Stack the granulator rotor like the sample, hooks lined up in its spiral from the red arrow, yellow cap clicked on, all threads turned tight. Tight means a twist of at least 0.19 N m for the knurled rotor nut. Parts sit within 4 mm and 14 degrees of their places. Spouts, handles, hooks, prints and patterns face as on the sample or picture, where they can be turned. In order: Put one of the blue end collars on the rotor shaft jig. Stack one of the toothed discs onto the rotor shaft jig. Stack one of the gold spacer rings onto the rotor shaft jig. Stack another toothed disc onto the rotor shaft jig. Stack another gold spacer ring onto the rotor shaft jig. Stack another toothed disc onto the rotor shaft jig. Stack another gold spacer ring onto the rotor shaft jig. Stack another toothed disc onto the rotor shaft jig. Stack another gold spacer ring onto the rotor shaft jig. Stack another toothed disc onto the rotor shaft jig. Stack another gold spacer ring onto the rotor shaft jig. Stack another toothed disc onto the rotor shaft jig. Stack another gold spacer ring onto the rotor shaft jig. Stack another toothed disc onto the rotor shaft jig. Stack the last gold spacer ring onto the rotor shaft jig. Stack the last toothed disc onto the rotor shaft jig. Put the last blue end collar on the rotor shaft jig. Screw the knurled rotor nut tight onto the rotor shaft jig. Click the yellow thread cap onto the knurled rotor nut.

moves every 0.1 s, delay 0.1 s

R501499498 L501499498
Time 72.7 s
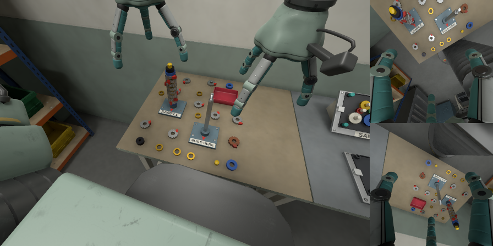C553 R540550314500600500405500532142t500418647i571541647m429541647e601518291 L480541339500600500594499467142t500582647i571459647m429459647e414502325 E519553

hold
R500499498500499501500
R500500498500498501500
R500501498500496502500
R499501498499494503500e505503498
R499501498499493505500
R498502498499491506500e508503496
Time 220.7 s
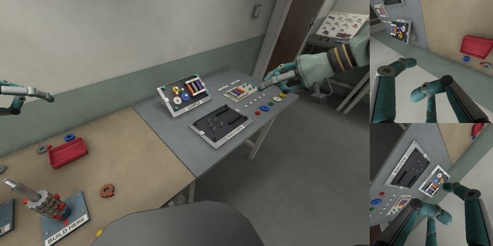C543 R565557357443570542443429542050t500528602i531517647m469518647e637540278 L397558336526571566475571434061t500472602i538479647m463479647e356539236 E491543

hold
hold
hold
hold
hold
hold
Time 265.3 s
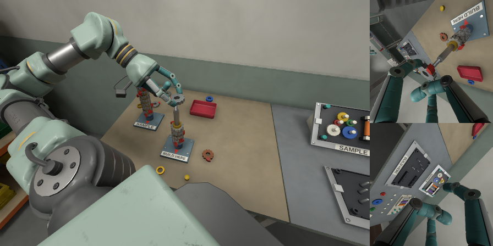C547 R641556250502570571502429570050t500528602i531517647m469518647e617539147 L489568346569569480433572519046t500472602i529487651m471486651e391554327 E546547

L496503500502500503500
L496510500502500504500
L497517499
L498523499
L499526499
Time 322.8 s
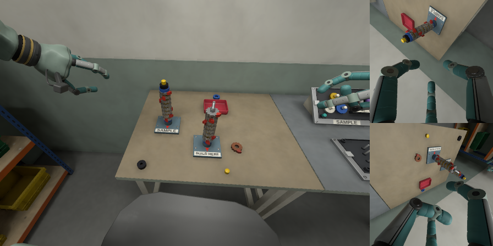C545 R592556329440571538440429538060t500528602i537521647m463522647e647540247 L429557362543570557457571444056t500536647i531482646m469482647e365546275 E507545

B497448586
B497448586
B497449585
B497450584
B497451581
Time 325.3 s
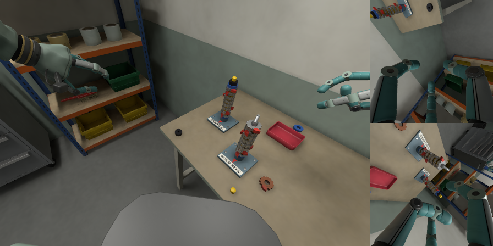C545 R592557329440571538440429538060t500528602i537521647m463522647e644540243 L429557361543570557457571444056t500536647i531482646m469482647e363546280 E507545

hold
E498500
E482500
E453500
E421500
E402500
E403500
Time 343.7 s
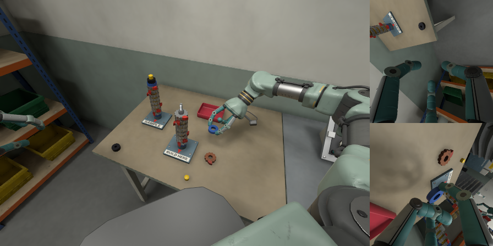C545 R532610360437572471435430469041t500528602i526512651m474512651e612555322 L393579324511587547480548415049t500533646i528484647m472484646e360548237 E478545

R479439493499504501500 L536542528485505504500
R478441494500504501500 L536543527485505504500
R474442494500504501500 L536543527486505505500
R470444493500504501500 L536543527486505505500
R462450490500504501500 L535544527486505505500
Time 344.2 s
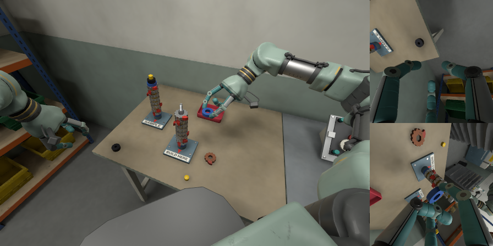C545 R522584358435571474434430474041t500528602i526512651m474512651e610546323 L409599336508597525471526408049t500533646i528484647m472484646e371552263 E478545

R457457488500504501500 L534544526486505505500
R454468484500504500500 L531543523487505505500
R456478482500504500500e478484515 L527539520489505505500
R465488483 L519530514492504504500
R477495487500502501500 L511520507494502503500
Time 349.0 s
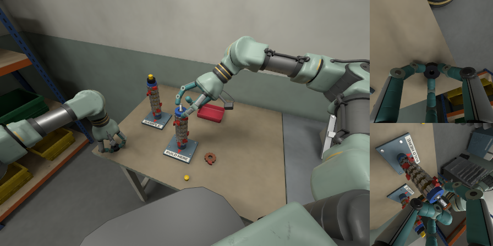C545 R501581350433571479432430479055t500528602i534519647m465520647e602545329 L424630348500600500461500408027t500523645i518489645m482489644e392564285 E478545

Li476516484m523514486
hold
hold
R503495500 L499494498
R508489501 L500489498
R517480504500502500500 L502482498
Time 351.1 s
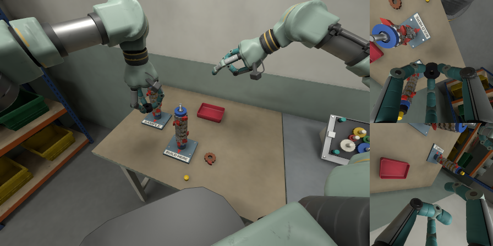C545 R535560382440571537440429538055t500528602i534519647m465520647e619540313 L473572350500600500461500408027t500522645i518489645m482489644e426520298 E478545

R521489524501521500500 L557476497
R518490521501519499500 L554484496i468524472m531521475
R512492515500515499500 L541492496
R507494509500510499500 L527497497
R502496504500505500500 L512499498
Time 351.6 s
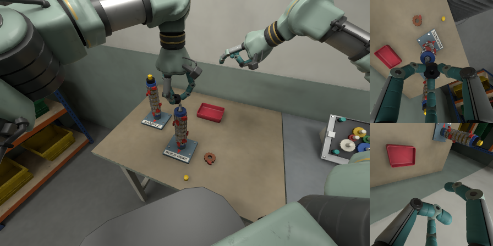C545 R543557391452571551452430552055t500528602i534519647m465520647e617538313 L494566349499600500461500408027t500522645i518489645m482489644e445516299 E478545

R500497501 L504499498
hold
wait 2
Lt500470481m530522476
hold
L499499498
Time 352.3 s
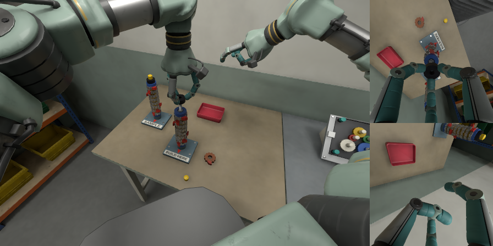C545 R543557392452571552453429553055t500528602i534519647m465520647e618538313 L496566349500600500461500408027t500523645i518490645m482490644e446516299 E478545

R498498497
hold
hold
hold
L500501499499500500500
L501504499
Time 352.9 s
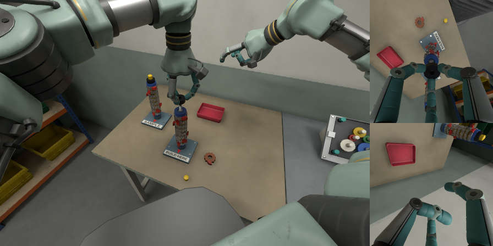C545 R543556391452571552452429553055t500528602i534519647m465520647e618538313 L496566349500600500461500408027t500523645i518490645m482490644e446516299 E478545

L501507499
L500507499499500500500
L499506499
L499504498
L499502498
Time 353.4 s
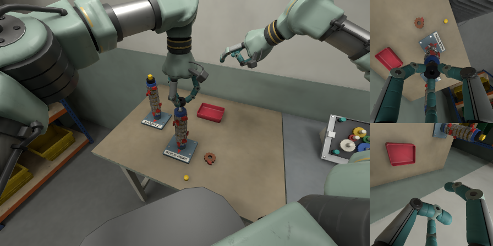C545 R543556391452571552452429553055t500528602i534519647m465520647e618538313 L496570349500600498461498408027t500523645i518490645m482490644e447518300 E478545

hold
hold
hold
L499503498
L499507498t500469481i468524473m529521477
L499510498
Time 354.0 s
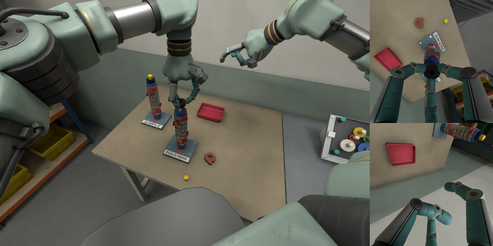C545 R543556391452571552452429553055t500528602i534519647m465520647e618538313 L496571349500600498461498408027t500523645i518490645m482490644e446519300 E478545

L499509498
L499506498
hold
hold
L500499498500523500500
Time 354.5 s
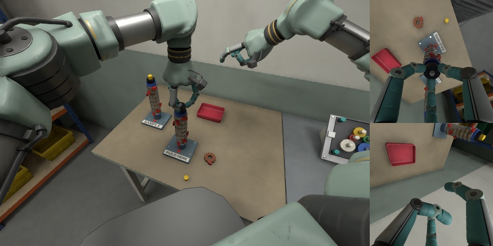C545 R543556391452571552452429553055t500528602i534519647m465520647e618538313 L496574349500600498461498408027t500523645i518490645m482490644e446521301 E478545

L500499498500546499500
L500499498500564499500e503527508
L499499498500568499500
L499499498500568499500
L499499499500568499500
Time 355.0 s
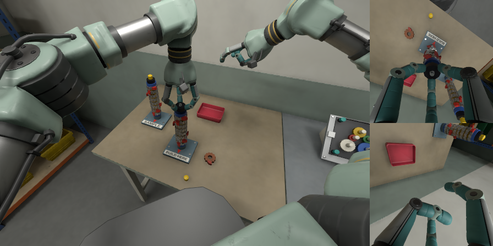C545 R543556391452571552452429553055t500528602i534519647m465520647e618538313 L496574349500600498409499459027t500523645i518490645m482490644e445530303 E478545

L499499499500568499500
L499499499500568499500e507513503
L499499499500568499500e504506501
L499499500500568499500e505503501
R500499499 L499499500500568499500i469525472m528522478e505503501
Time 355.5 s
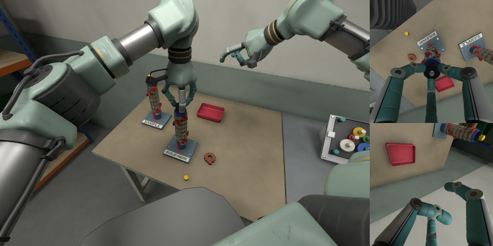C545 R543557392452571552452429553055t500528602i534519647m465520647e618538314 L496575349500600498418501557027t500522645i518489645m482490644e446535305 E478545

L499499500500568499500e505502501
L499499500500568499500e503501500
L499499500500568499500e504500501
L500499500500568499500e503500500
L500499500500568499500t500469480e503500500
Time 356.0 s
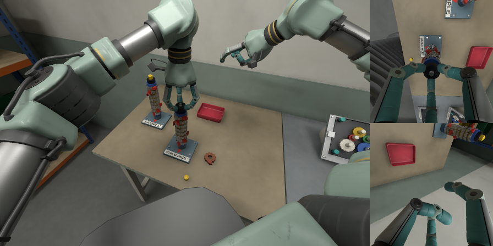C545 R543556392452571552452429553055t500528602i534519647m465520647e618538314 L496575349500600498508502600027t500522645i518489645m482489644e446536305 E478545

L500499500500568499500e503501500
L500499500500568499500e503502500
L501499500500568499500e504502500
L501499500500568499500
L501499499500568499500
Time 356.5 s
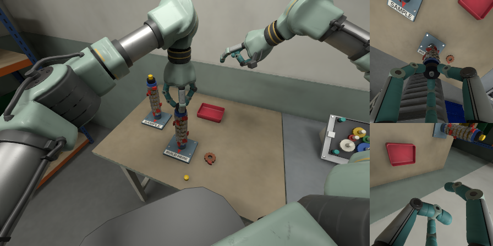C545 R544557392452571552452429553055t500528602i534519647m465520647e618538314 L496575349499600498590501544027t500522644i518489645m482489645e447536305 E478545

L501499499500564499500
L501499499500545499500t500471482
L501498499500523499500
L501498498500507500500
hold
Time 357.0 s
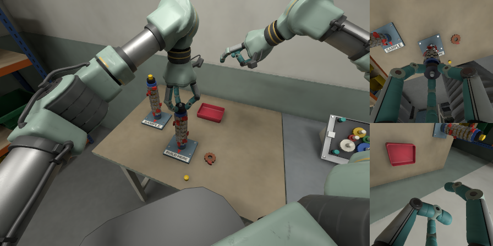C545 R544557392452571552452429553055t500528602i534519647m465520647e618538314 L496575350500600498597500474027t500523644i517489644m481490645e448541305 E478545

hold
L502499498t500476488i475518482m523516485
Lt500492496i491508495m509506496
Lt500501500i501500500m499500500
L501499498t500502500i502500500m499500500
Lt500502500i502500500m499500500
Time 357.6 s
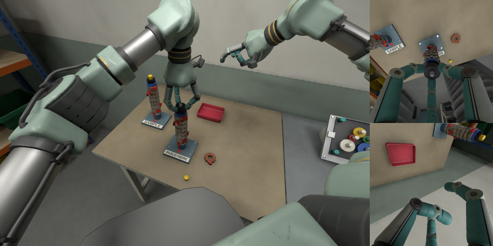C545 R543557392452571552452429553055t500528602i534519647m465520647e618538313 L496575350499600499597500474032t500525645i518487645m479489645e448541305 E478545

hold
L500499498500496500500
L500499498500477500500t500499500
L500498498500455500500
L500498498501439500500m501502499
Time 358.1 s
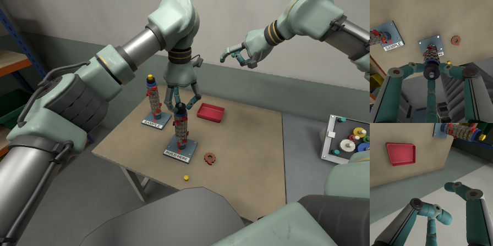C545 R543557391452571552452429553055t500528602i534519647m465520647e618538313 L496575349499600498600501497034t500525645i520488645m477487646e448539305 E478545

L500498498501434501500
L499498498501433501500m502502499
L499498498500433501500m502502499
L499498498500433500500i498499499m502503499
L500499498500433500500i497499499
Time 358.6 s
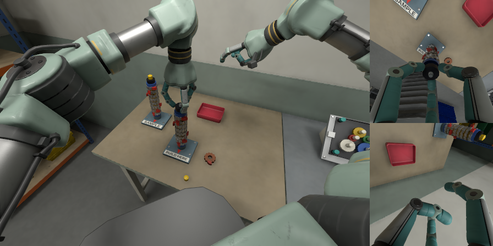C545 R543557391452571552452429553055t500528602i534519647m465520647e618538313 L496575349499600498555502583034t500524645i522488645m478488645e445529303 E478545

L500499498501433501500
L500498498501433501500i496499499
L500498498501433501500i495499499
L499499498500433500500
L499499498500433500500i494499499e506493499
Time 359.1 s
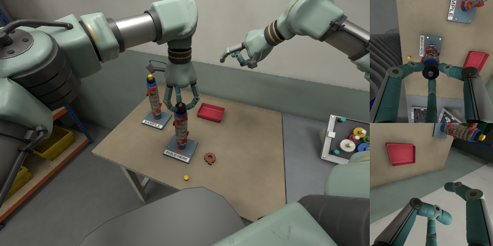C545 R543557391452571552452429553055t500528602i534519647m465520647e618538313 L496575349500600499458501591033t500525645i522488645m479490645e446520301 E478545

L499499499500433501500e505498499
L500499499500433501500e505503501
L500499499500433501500i494500498m501500500e505502501
L500499499500433501500e505503501
L500499499500433501500i493500498e503503500
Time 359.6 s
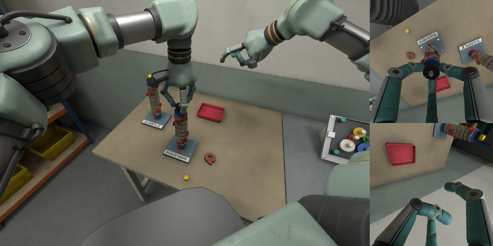C545 R543557392452571552452429553055t500528602i534519647m465520647e618538313 L496575349500600498401500511032t500525645i519486645m479490645e446519300 E478545

L499498499501433501500i495501498m501500500e502504501
L499498498501432501500i496502498m500499500e502503501
L499499498500432501500t500498499e503504501
L499499498500432501500i497502499e504502501
L499499498500433501500e504502501
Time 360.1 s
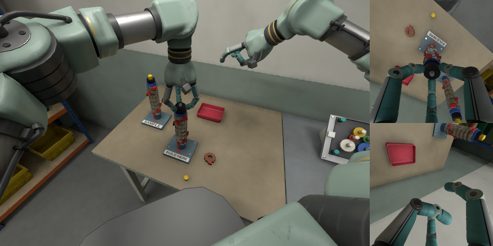C545 R543557391452571552452429553055t500528602i534519647m465520647e618538313 L496575349500600498439498421032t500525645i518487644m479489645e446519300 E478545

L499498498501433501500e503501500
L499499498501433501500i498502499e503502501
L499499498501433501500t500497499e503503501
L500499498500433500500e504503502
L500499498500433500500i499502499e503504501
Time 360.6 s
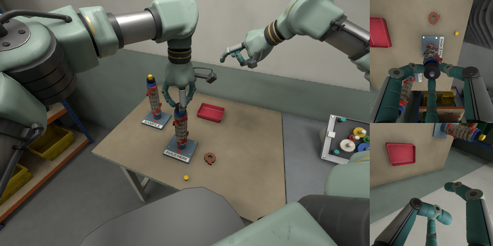C545 R543557391452571552452429553055t500528602i534519647m465520647e618538313 L496575349499600498535499407032t500525645i518487644m478488645e446519300 E478545

L500498499500432500500m500501500e505499500
L499498499500436501500i499501500
L499498498501455501500
hold
L499499497500493500500i498500500m502502499
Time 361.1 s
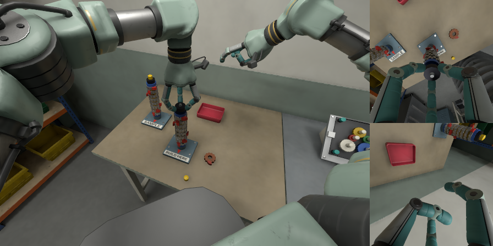C545 R543557391452571552452429553055t500528602i534519647m465520647e618538313 L496575349499600499592500460032t500524644i519489644m477488645e447516299 E478545

L499499498i498500500
L499499498500500500500i498499500
Lt500499501i496502499m506502499
Lt500487495i481512490m521511490
Lt500476488i469519478m533518478
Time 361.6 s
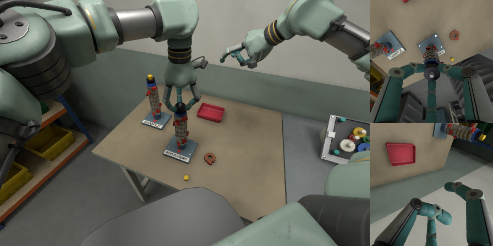C545 R543557391452571552452429553055t500528602i534519647m465520647e618538313 L496575349499600498592500461029t500523645i518490645m479489645e447516299 E478545

Lt500481491i475514484m527515484
L500499498500504500500t500481491
L500498498500523499500
L500499498500544499500i475512485m526515484
L499499498500560499500
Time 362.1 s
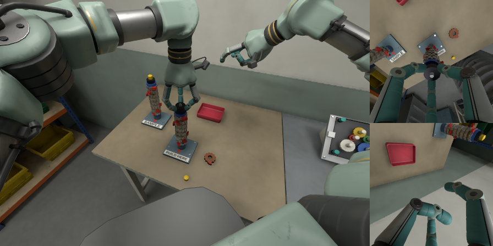C545 R543557391452571552452429553055t500528602i534519647m465520647e618538313 L496575349500600498581499441028t500522644i518491644m479489645e446518300 E478545

L499499498500566499500t500478488i472514481m530517480
L499499498500567499500t500479489i473514482m529516481
L498499498500567499500t500482491i476513485m526515484
L498499498500567499500e504527508
L498499499500567499500t500480489i474514483m528515482
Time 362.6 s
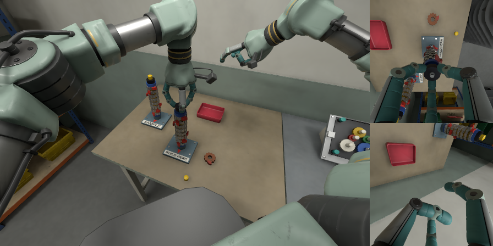C545 R543557391452571552452429553055t500528602i534519647m465520647e618538313 L496575349500600498493498400028t500522645i517491644m479490645e445527303 E478545

L498499499500567499500t500477487i470516479m531517478
L498499499500567499500t500474484i467517475m534519474
L498498500500567499500t500472483i466517473m535520473e508514503
L499498500500567499500e505507500
L499498500501567499500e505503501
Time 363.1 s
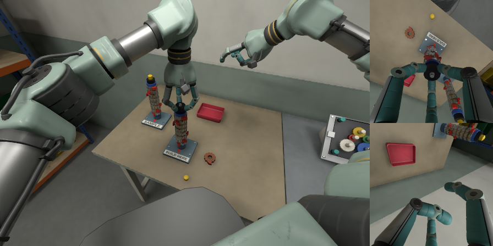C545 R543557392452571552452429553055t500528602i534519647m465520647e618538314 L496575349500600498411499455027t500522644i518491644m480489644e446535305 E478545

L499498501501567499500e505502501
L499498501500567499500e505501500
L500498501500567500500e505500499
L500498501500567499500e505499500
L501498501500567499500i464517473m533522474e504499499
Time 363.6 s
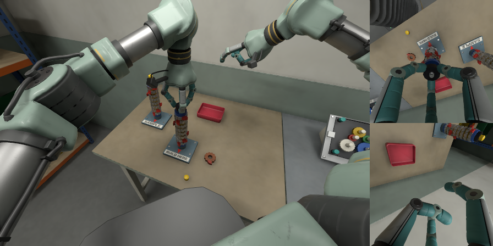C545 R543556392452571552452429553055t500528602i534519647m465520647e618538314 L496575349500600498415501552027t500521644i518491644m481489644e446536305 E478545

L501498500500567499500e504499500
L501498500500567499500e503501499
L502498500500567499500e505501500
L502498499500567499500e504501500
L502498499500567499500e503500499
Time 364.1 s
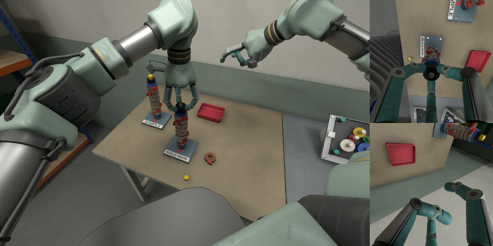C545 R544557392452571552452429553055t500528602i534519647m465520647e618538314 L496575350499600498500502600027t500520643i518490644m480488645e447536305 E478545

L502498499500567499500e503500499
L502498498500567499500e502500499
L502498498500567499500t500475485i465518472m535523472e504502500
L502498498500567498500e504504501
L502498497500567498500
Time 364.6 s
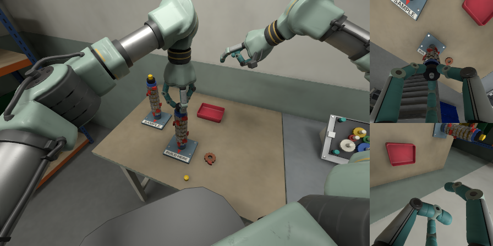C545 R544557391452571552452429553055t500528602i534519647m465520647e618538313 L496575350499600498585502552027t500521643i516490644m479490645e446536304 E478545

L501498497500567498500
L501498497500564499500
L501498496500545499500i467518473m537520472
L501498496500523500500
hold
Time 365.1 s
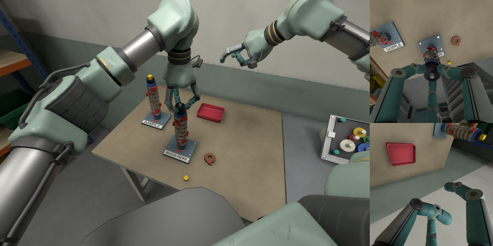C545 R543557391452571552453429553055t500528602i534519647m465520647e618538313 L496575349499600498597500475027t500521644i516490644m478490645e448542305 E478545

hold
hold
Lt500479489i474515482m530516481
Lt500493497i490506495m511506495
Lt500501500i500499500m499500500
Lt500502500i501499500m498499500
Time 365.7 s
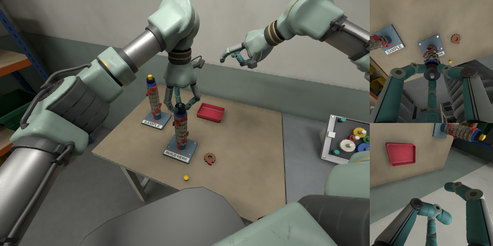C545 R543557391452571552452429553055t500528602i534519647m465520647e618538313 L496575349499600498597500474030t500523644i517489645m477489645e448541305 E478545

Li501499500
hold
L499499498500496500500
L499499498500477500500i498501499
L499498498500455500500
